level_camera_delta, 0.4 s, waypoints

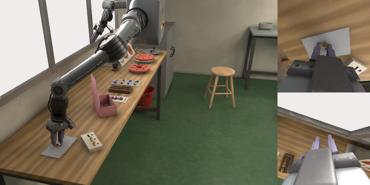R -353 474 1987, -56 83 0, -21 -14 97, 28. L -397 735 1043, -19 98 -1, 69 13 71, 25. Base. Camera 767, 0 42 91, 100 1 0

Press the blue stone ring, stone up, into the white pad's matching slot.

R500500500 L503494502479581522500 B500500500
